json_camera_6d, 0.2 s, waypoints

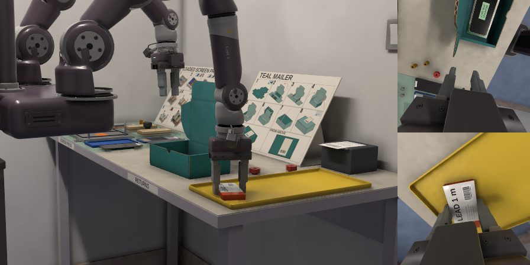R 73 133 1324, -1 99 15, 99 -2 16, 54. L -93 -127 1741, 5 100 6, -80 7 -60, 34. Base. Camera 352, 1 -99 -15
{"right": {"position": [0.073, 0.133, 1.324], "rotation": [-0.165, -0.153, 0.974, 0.986, -0.016, 0.165], "gripper": 0.054}, "left": {"position": [-0.093, -0.127, 1.741], "rotation": [0.601, 0.021, -0.799, -0.798, 0.074, -0.599], "gripper": 0.034}, "base": [0.000, 0.000, 0.000]}

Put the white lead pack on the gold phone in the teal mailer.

{"right": {"position": [0.072, 0.121, 1.325], "rotation": [-0.174, -0.152, 0.973, 0.985, -0.016, 0.173], "gripper": 0.051}, "left": {"position": [-0.093, -0.127, 1.741], "rotation": [0.601, 0.021, -0.799, -0.798, 0.075, -0.599], "gripper": 0.034}, "base": [0.000, 0.000, 0.000]}
